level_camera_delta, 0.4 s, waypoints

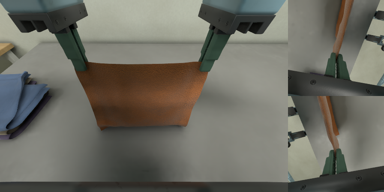R 130 138 196, 0 100 -10, 1 10 99, 4. L -133 136 196, 1 99 -11, 0 -11 -99, 4. Base. Head 0 52. Camera 372, 0 78 62, 100 0 0

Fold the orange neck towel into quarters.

R500525569512500500496 L501524569512501500496 E500500
